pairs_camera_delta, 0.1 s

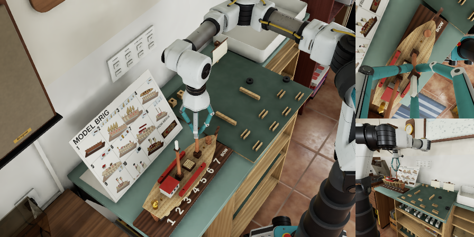R 65 46 1322, 5 66 75, 82 41 -41, 5, tips 0 -10 198, 6 4 198, -8 4 198. Base. Camera 2112, -6 -64 -76

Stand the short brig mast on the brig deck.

position x=+0 y=+3 z=+2 grip=+2 thumb thumb_x=+0 thumb_y=+14 thumb_z=-5 index index_x=-17 index_y=-10 index_z=-8 middle middle_x=+19 middle_y=-12 middle_z=-9 | base forward=+0 left=+0 turn_left=+0.0
